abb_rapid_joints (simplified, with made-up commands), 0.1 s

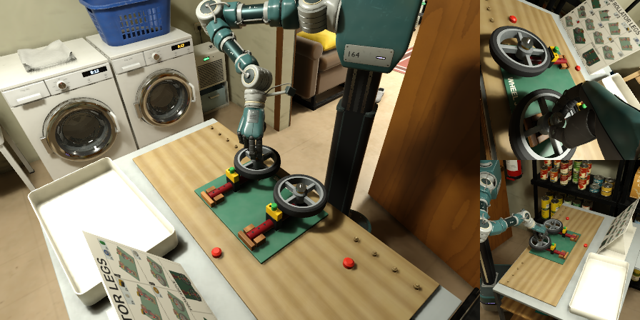R joints 62 83 -93 137 32 -48 58, 384 -212 110, -1 0 -100, 96 29 -1, 18, tips 14 29 124, 24 61 124, 6 63 125, -10 43 56, -22 42 51. Torso joints 791. Base. Camera 1060 118 703, -67 -39 -64, -47 88 -5
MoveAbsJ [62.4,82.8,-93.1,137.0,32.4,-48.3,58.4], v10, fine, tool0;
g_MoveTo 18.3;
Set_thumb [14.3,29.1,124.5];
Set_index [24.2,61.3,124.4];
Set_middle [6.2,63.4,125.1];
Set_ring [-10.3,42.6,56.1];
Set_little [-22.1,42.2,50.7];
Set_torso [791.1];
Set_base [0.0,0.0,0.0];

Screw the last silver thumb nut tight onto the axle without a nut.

MoveAbsJ [62.0,75.1,-94.2,140.2,22.9,-71.4,88.3], v400, fine, tool0;
g_MoveTo 3.4;
Set_thumb [17.5,49.1,118.4];
Set_index [23.0,55.5,122.6];
Set_middle [5.4,51.8,120.7];
Set_ring [-10.6,42.1,56.0];
Set_little [-21.5,41.4,51.1];
Set_torso [792.1];
